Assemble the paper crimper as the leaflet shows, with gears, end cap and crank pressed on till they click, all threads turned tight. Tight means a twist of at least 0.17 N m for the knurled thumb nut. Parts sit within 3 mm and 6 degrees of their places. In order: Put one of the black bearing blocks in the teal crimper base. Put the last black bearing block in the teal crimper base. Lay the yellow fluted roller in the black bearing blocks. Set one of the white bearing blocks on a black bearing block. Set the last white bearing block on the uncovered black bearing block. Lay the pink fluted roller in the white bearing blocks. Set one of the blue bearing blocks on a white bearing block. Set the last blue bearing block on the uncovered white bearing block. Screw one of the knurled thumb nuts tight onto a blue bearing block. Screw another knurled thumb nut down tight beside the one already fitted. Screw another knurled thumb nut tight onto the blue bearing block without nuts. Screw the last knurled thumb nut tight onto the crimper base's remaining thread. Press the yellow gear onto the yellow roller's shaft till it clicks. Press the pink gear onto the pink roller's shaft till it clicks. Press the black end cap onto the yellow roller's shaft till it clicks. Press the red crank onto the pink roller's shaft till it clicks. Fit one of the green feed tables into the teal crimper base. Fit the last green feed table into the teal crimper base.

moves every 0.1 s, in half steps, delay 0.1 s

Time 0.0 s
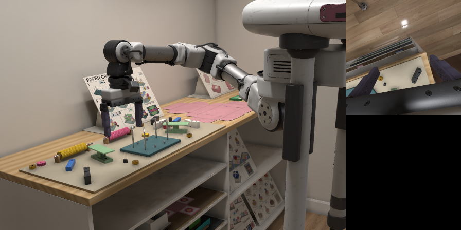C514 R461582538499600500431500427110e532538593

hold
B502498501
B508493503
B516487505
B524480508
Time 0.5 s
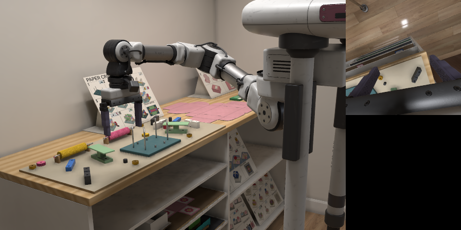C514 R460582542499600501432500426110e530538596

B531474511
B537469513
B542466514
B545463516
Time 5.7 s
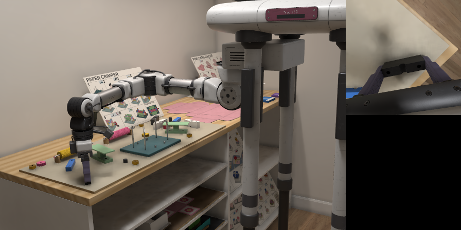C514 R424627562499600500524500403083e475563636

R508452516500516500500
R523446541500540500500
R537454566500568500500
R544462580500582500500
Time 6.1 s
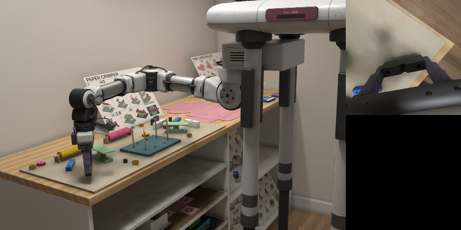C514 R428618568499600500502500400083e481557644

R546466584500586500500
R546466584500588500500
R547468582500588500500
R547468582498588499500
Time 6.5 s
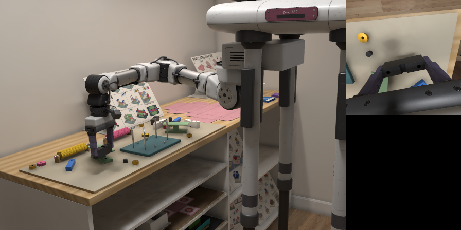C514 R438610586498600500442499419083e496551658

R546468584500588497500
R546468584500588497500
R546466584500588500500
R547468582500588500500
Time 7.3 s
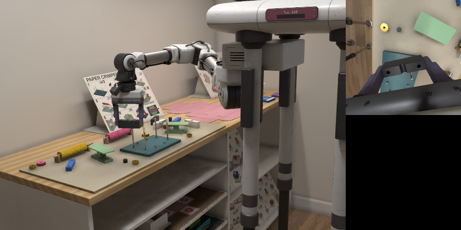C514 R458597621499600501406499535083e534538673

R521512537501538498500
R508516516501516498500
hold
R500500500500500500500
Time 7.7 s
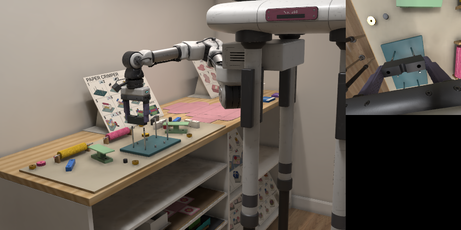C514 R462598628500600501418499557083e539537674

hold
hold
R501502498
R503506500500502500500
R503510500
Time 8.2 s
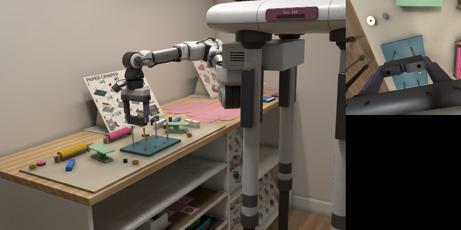C514 R462599628500600501419499558083e539537674

R500510500
R500510500
R500510500
R500512500
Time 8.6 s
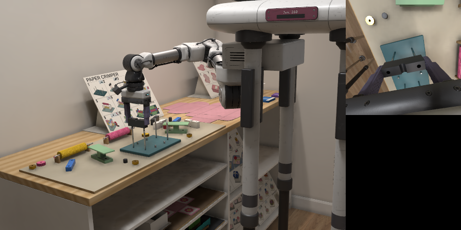C514 R462601628500600501419499558083e539538674

R500510500
R500506500
hold
hold
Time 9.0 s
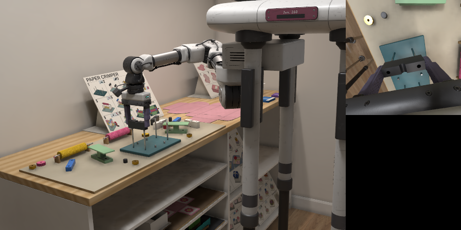C514 R462602628500600501419499558083e539539674

hold
R500526500
R498554499
R500570497
R500570497e489542509
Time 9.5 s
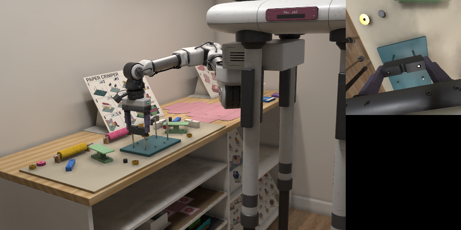C514 R462612628500600501418499558083e538543675

R500564497499500502500e490542507
R500554497499500502517e494530505
R500532497
R498512499
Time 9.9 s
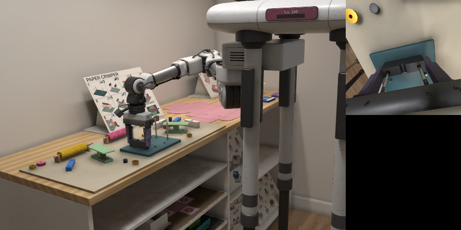C514 R462623628500600501418499558083e536550677

hold
hold
hold
hold
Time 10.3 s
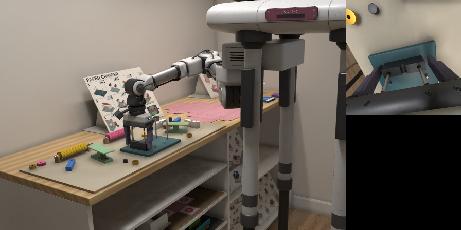C514 R462623628499600501418499558100e536550677

R500500500
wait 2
R500472500
R500442503
R502418511500504500500
R501410526500508500500
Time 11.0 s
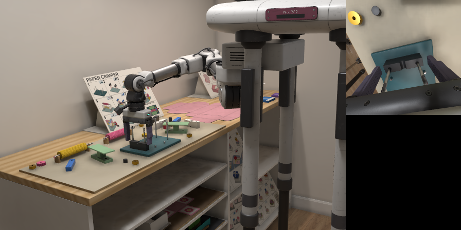C514 R462613629499600501419499559100e538545676

R504416550500514500500
R506434571498522499500
R508460589498528499500
R508484599500530500504
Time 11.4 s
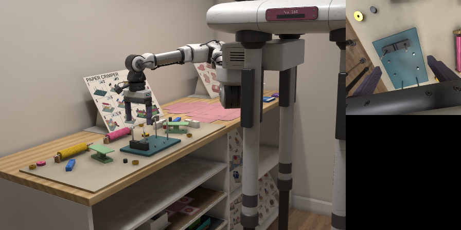C514 R463598643499600500429499570100e548539675

R507500603501532498500
R507508603501532498500
R509512605500532500500
R509512605500532500500
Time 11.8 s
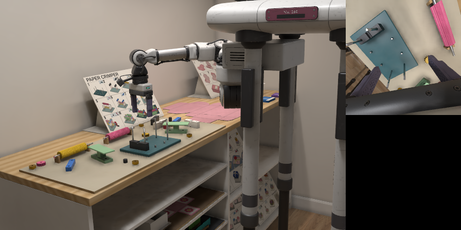C514 R465599665500600500447500585104e555541676

R509512605502532501500
R507512603502532501500
R507512603500532500500
R507512603500532500500
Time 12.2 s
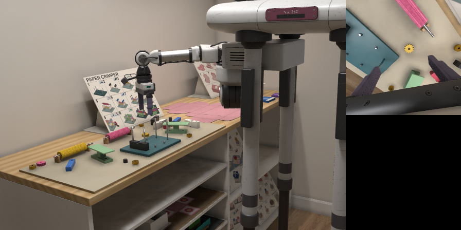C514 R467601685499600500466500594104e557543677

R507510603503532500500
R509510602503532500500
R507512603500532500500
R507512603500532500500
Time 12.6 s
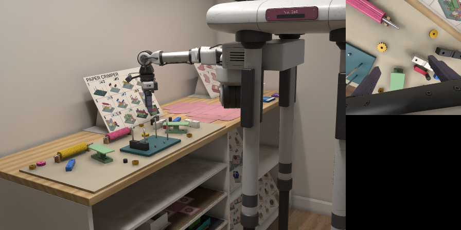C514 R469603707500600500490500599104e553546678

R507512603502532501500
R506514602502532501500
R506524598503530500500
R506536588503526500500
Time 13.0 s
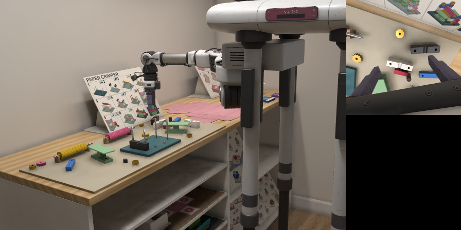C514 R472607732499600500516500599104e544551678

R503544558502518501500
R499546526
R498530506503502500500
R497510500
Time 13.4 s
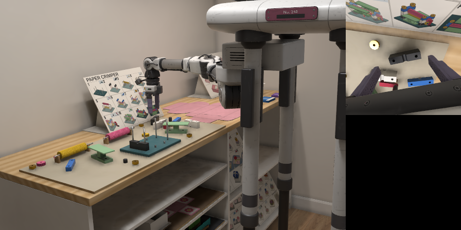C514 R472615740499600500525500597104e539557678

hold
hold
R502522501
R506544502
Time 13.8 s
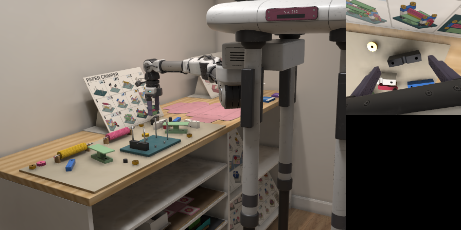C514 R472616740499600501525499597104e539557678

R504550501
R502540501500500500460
R500524500500500500460
R500510500502500501460
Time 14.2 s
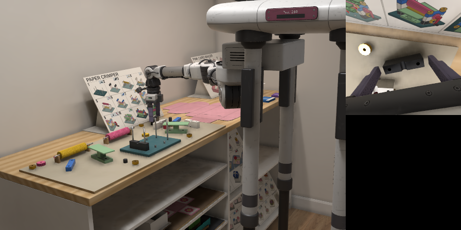C514 R473625740500600501525499597104e539562679

R500502500502500501460
R502500501500500500460
R500500500500500500490
R500500500500500500490
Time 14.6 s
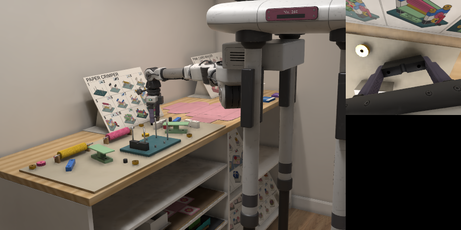C514 R473626740499600501525499597083e540562679

R500500500500500500490
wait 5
R501472496500498500500
R502444487500494500500
R505428462500484500500
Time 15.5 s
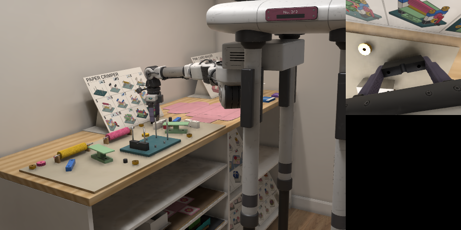C514 R473619738499600502521499598083e541558679

R510434434498472499500
R514450412498462499500
R515466400498456499500
R514472394497454500500
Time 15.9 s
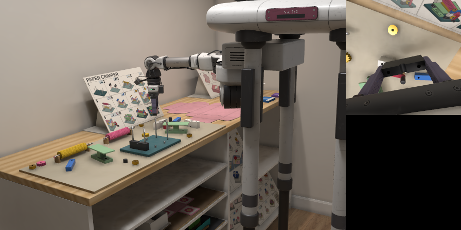C514 R476609719500600502493498600083e555550678

R515472393497456500500
R515472393497456500500
R514474394498454499500
R514474394498454499500
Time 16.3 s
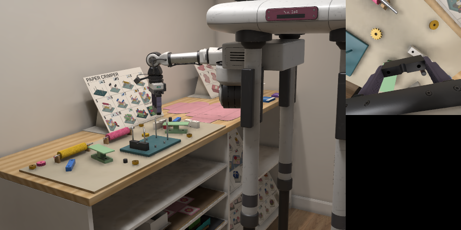C514 R478604699499600501465498593083e566545676

R514474394497454500500
R515472393497454500500
R514472394500454500500
R515474396500454500500
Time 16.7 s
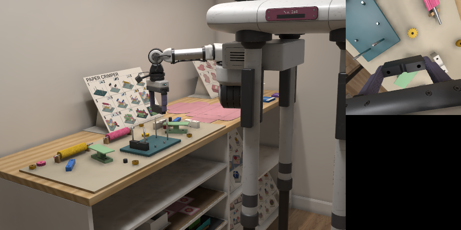C514 R482597674499600501432498574083e572541674

R515478400498456499500
R511496422498468499500
R506514450498480499500
R502516477497488500500
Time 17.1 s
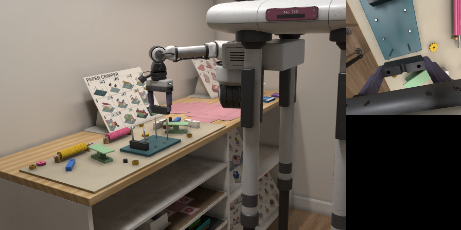C514 R484597660500600501419499559083e573540673

hold
hold
hold
R498502499
R500504500
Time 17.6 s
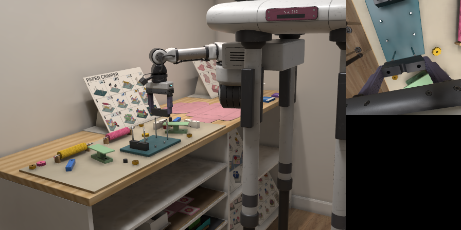C514 R484598659499600500418499557083e573541674

R500508500
R500510500
R501510498
R501510498
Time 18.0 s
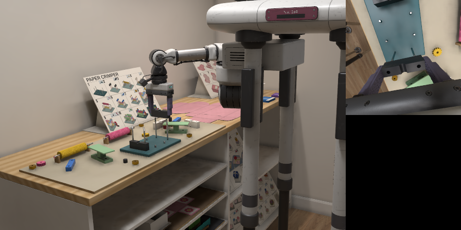C514 R484600659499600500418499557083e573542674

R500512500
R500512500
R500508500
hold
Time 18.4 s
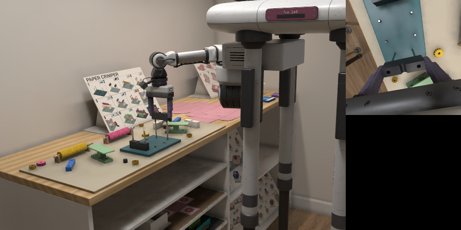C514 R484602659499600500418499557083e573543674

hold
hold
R500526500
R502554501
R500570500
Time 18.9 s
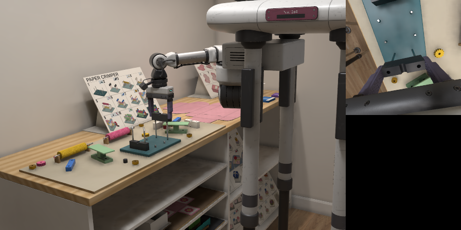C514 R484606659499600500418499557083e573546675

R500572500
R500564500
R500552500500500503517
R500530500
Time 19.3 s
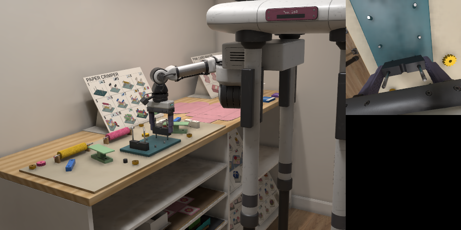C514 R484621659499600500418499557083e572552676

R501512498500500500500
hold
R500500500
hold
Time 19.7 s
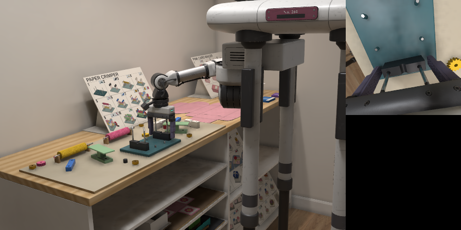C514 R484623659499600500418499557100e572553677

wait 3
R500470500
R500436500
R492410497
R481402492
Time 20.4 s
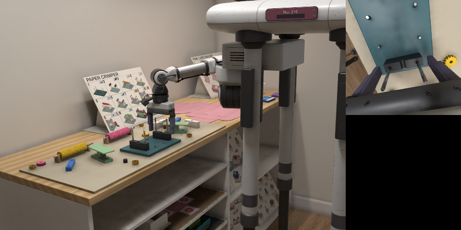C514 R484614659499600500418499557100e572547675

R458406483
R438420473
R419446465
R407474458501500498460
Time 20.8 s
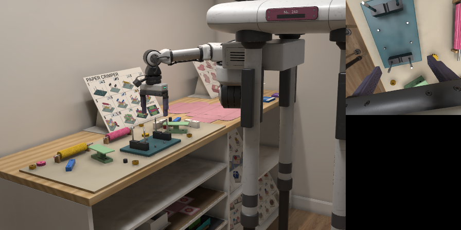C514 R471595654499600500418499557100e559538675

R399498455500500500460
R399514455500500500460
R401522456
R399524455502500501460
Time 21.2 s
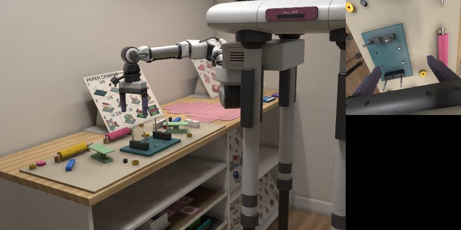C514 R452595645500600500418500557089e535538673

R399526455
R401526456
R401526456
R401526456
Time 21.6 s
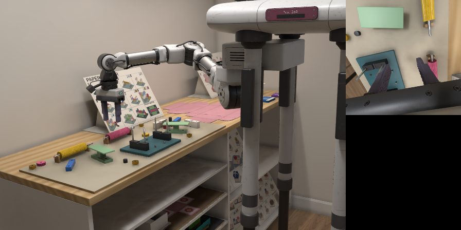C514 R431600636500600500418499557056e512541666

R399526455
R401528456
R401528456500500500500
R406528460
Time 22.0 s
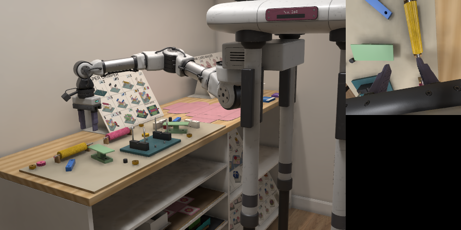C514 R407606625500600500418500557056e492547653

R429534469
R457538481
R481526496
R494510501
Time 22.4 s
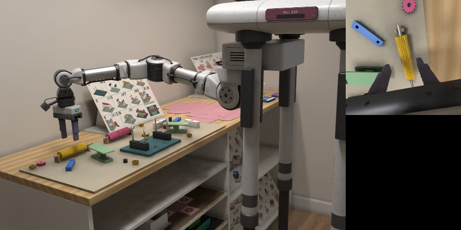C514 R396612620500600500418500557056e482552645

hold
hold
R499518502
R499534502
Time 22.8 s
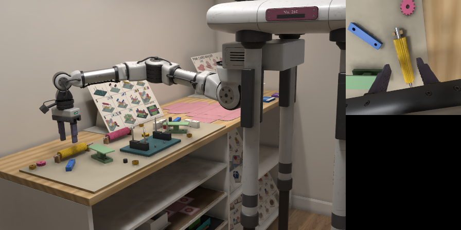C514 R396613620499600500418499557056e482553645

R500544500499500502500
R500542500
R500538503
R502532501500500500460
